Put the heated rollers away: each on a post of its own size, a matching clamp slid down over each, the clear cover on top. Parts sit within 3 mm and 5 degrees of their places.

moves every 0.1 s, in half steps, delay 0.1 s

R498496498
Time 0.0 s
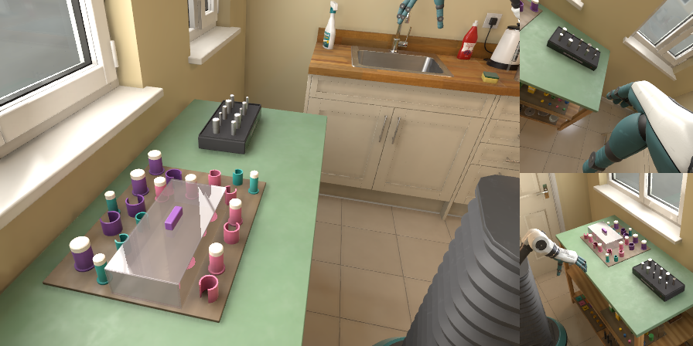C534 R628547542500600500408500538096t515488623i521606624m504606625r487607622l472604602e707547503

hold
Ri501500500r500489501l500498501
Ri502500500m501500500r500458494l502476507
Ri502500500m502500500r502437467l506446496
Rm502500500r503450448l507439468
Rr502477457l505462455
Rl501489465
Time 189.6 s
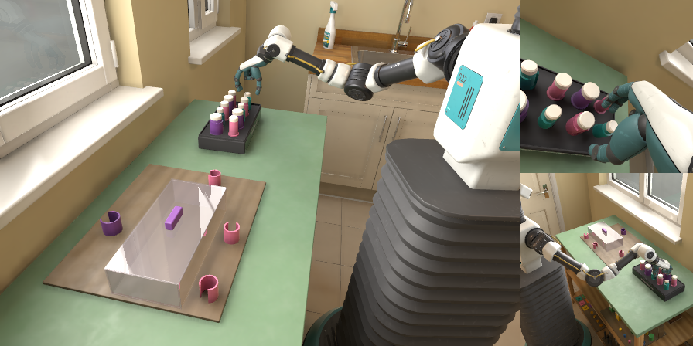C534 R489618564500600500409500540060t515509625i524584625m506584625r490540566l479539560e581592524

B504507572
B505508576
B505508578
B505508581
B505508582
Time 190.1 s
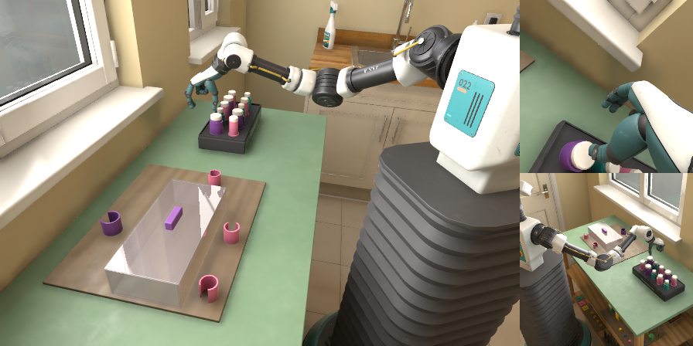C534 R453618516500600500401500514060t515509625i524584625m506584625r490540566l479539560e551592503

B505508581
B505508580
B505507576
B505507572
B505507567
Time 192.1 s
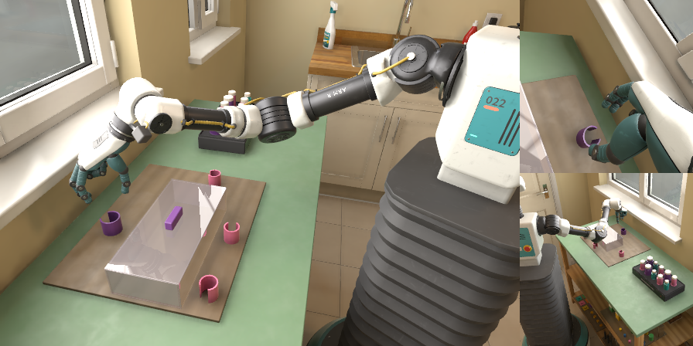C534 R423621405500600500411500455060t515509625i524584625m506584625r490540566l479539560e516592448

R486566522500466502500
R488560520500468500500
R494542513500476500500
R497524508500484502500
hold
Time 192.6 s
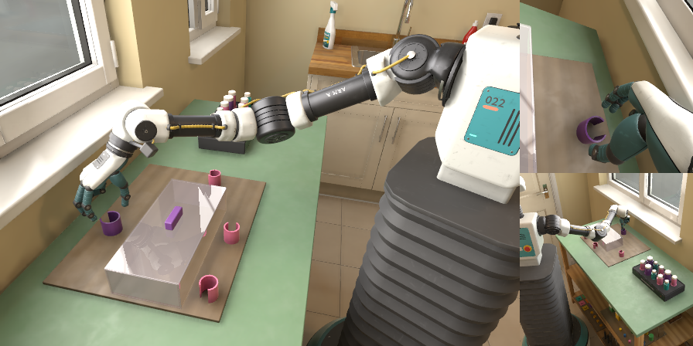C534 R420636410500600500425500434060t515509625i524584625m506584625r490540566l479539560e515591445

R504500501
hold
hold
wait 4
R506508501t500505500i500495500m500495500
R506522501498500500500
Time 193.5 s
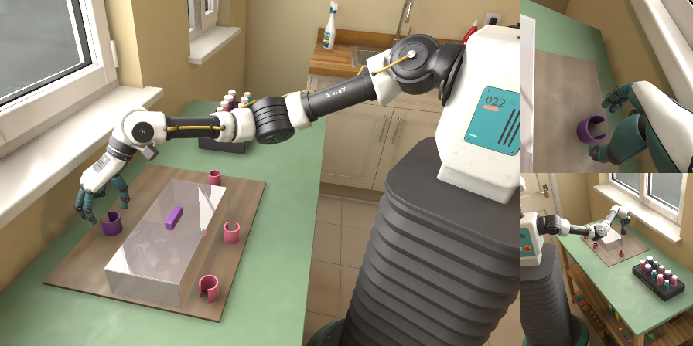C534 R420638410500600500426500433060t515509625i524584625m506584625r490540566l479539560e515591445

R506526501i500495500m500495500
R504518501t500504500i500495500m500495500
R504508501t500504500i500495500m500495500
Rt500504500i500495500m500495500
Rt500504500i500495500m500495500
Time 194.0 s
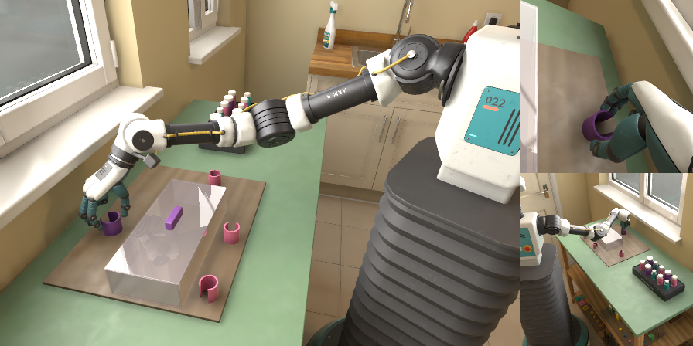C534 R420643410500600499426500433044t515516625i524575625m506576625r490540566l479539560e515592443

Rt499500500i500495500m500495500
Rt500501500i500499500m501500500
Rt500507499i500499499m500499499r500500499l500500499
Rt501513498i500497499m500498499r500500497l501500497
R506494499t501513498i499495499m500495499
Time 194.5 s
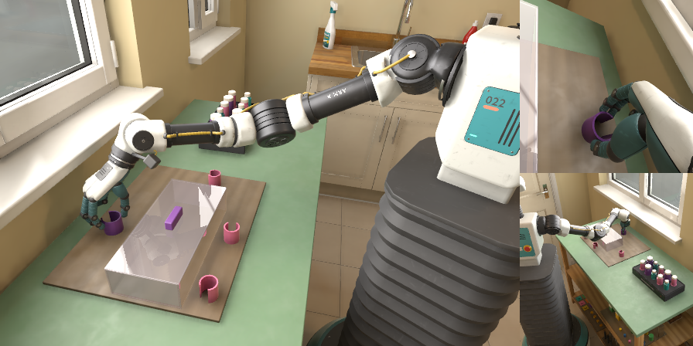C534 R420643410500600499426500433041t515517625i524573625m506573625r490540565l479539559e515592443

R507484497500498500500i499494499r500500497l501501497
R509468493500494500500t501511498i499493499m500493498r500500497l501500497
R515442484500484500500
R523422473500476500500r500500497l500500498
R528406466500472500500
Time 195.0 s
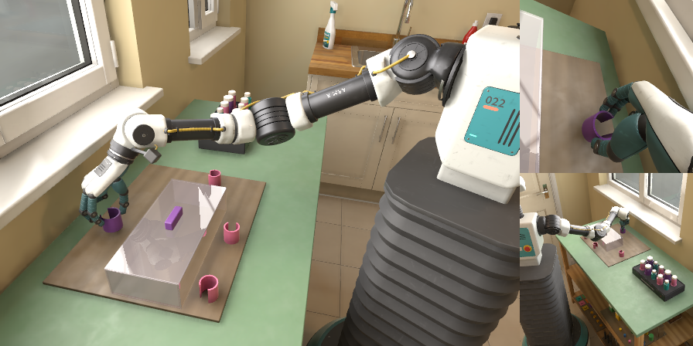C534 R421636408500600500431500427040t515518624i524573625m506573625r491540561l480539555e515590446

R531402463500470500500t501512498r499500497l500500498
R528408466500470500500
R525422470500474498500r500501498l500501498
R518444479500482498500
R512464486498488500500
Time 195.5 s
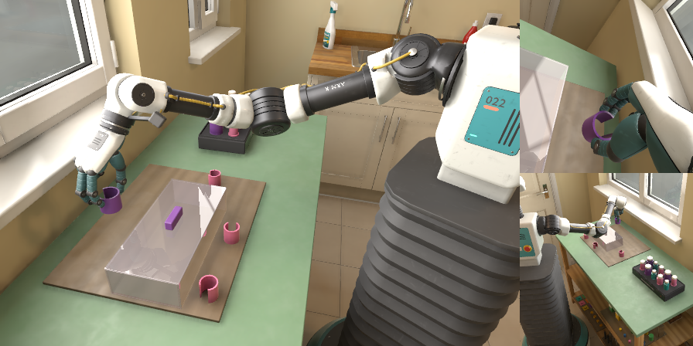C534 R427615399500600500450500413040t516518624i524572625m506573625r490540557l479540552e512584444

R509482495r499501499l500501499
hold
hold
Rr500502499l500501500
hold
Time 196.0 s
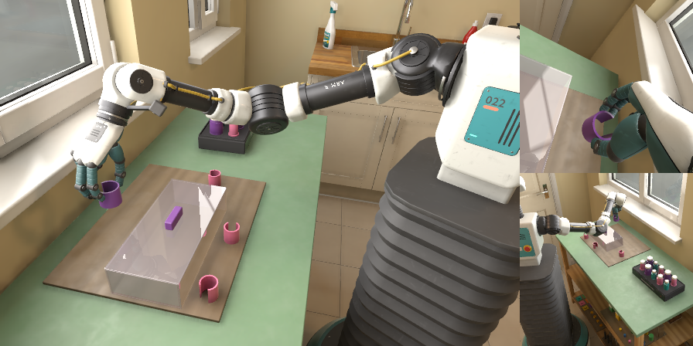C534 R428612398500600499454500411040t516518624i524572625m506573625r490543556l478542551e511584444

B499499498
B495496492
B490492483
R505494507500500500500 B485488474
B480485465
B475482457
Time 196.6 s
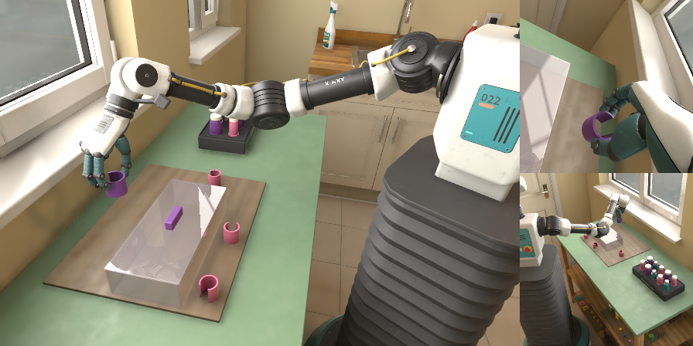C534 R428612416501600500449500414040t516518624i524572625m506573625r490543556l478542551e515583460

B472479450
B469477445
B466475441
R504496499 B464474438
B464474438
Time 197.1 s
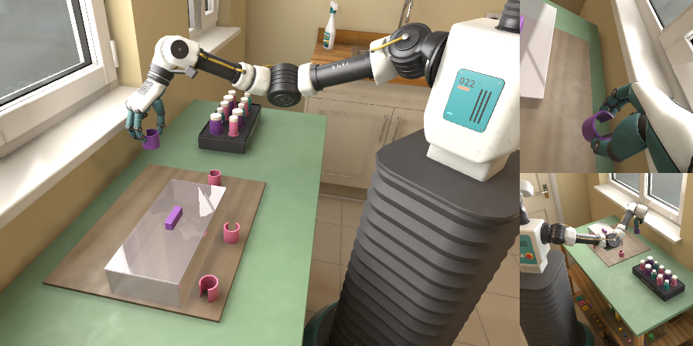C534 R436612474501600499433500426040t516518624i524572625m506573625r490543556l478542551e531583502

B464474437
B465474439
B467476443
B469477447
B473480452
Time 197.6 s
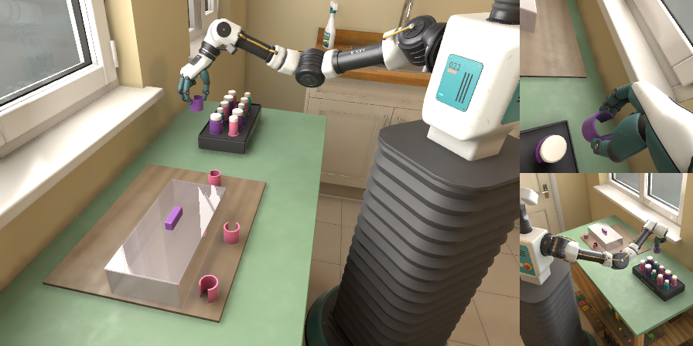C534 R459612538500600499418500443040t516518624i524572625m506573625r490543556l478542551e556584542

B477483459
B481486467
B486489476
B492494486
B497498495
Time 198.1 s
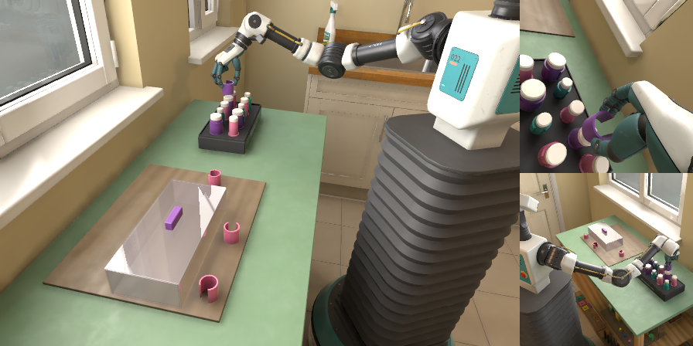C534 R479612570500600499411499454040t516518624i524572625m506573625r490543556l478542551e573584560

hold
hold
hold
hold
hold
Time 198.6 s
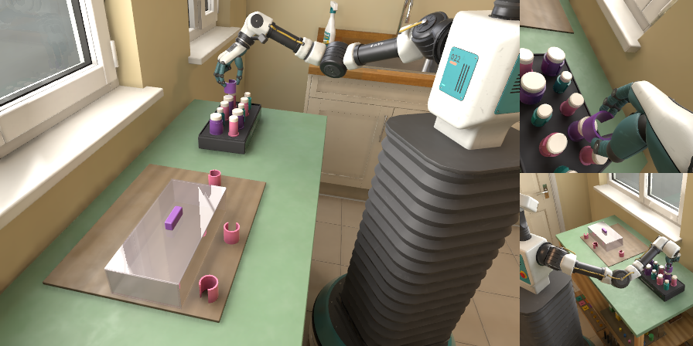C534 R479612571500600499411500454040t516518624i524572625m506573625r490543556l478542551e573584560

hold
hold
R503496496
R498502488
R493508481502500500500
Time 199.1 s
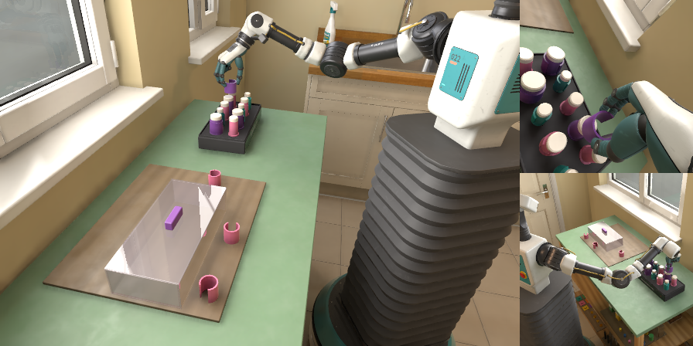C534 R479612571500600499411500454040t516518624i524572625m506573625r490543556l478542551e573584560

R493510483
R497510491500500500500
R502514498
R504520499
R504526499
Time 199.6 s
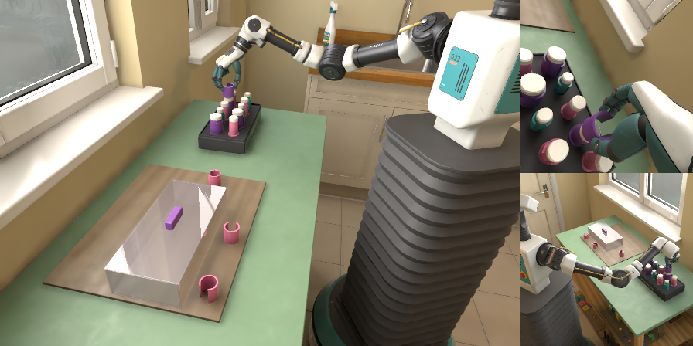C534 R477616568500600500411500454040t516518624i524572625m506573625r490543556l478542551e572586558

R504530499
R504534499
R505538497
R502538498
R504534499
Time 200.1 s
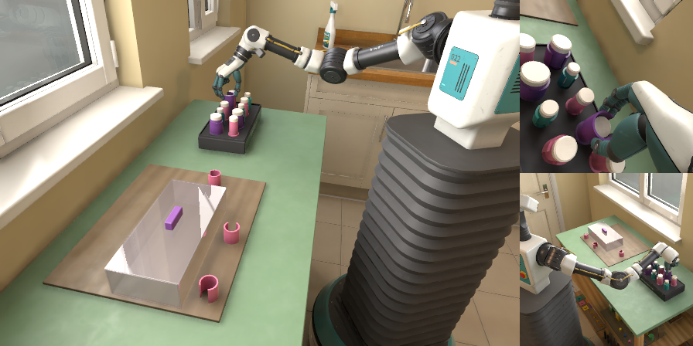C534 R478626568501600500411500454040t516518624i524572625m506573625r490543556l478542551e573589556

R504526499
R505518497
hold
R502498498
hold
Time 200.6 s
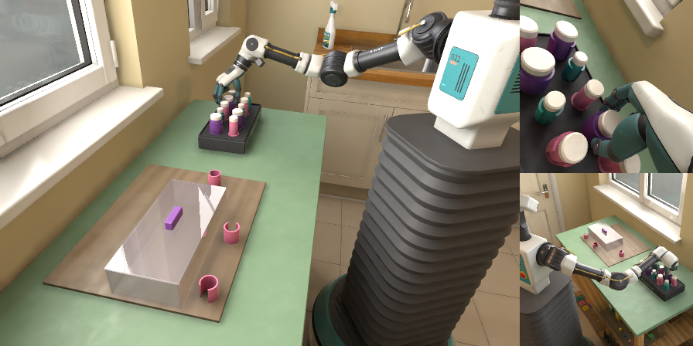C534 R478632568501600500411500454040t516518624i524572625m506573625r490543556l478542551e573590555

hold
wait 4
R504494501
hold
hold
hold
